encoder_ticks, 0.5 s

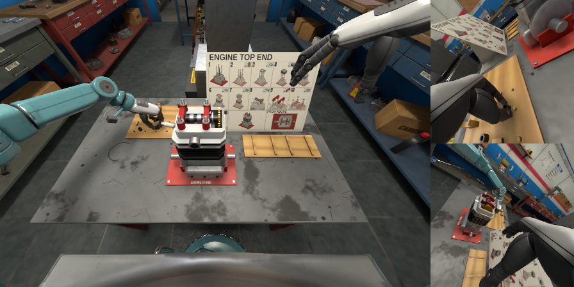R joints 123 67 -79 117 115 -76 -4, 431 -216 329, 0 0 -100, 50 87 0, 96, tips 16 -12 123, 21 105 124, 4 106 126. L joints 87 46 -91 68 117 -52 -59, 605 257 25, -1 0 -100, -39 92 1, 3, tips 15 -33 125, 15 -60 126, 6 -44 74. Torso joints 214. Base. Head 0 55. Camera 180 0 496, 57 0 -82, 0 -100 0
3451,2812,1148,3383,3360,1187,2000,96,16,-12,123,21,105,124,4,106,126,3043,2566,1015,2816,3374,1453,1379,3,15,-33,125,15,-60,126,6,-44,74,214,0,0,2048,2049,2673

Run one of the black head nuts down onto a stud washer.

3451,2813,1148,3383,3360,1187,2000,96,16,-13,123,21,106,124,4,107,126,3043,2566,1015,2816,3374,1453,1379,0,16,-45,121,17,-51,122,6,-44,69,214,0,0,2048,2048,2674
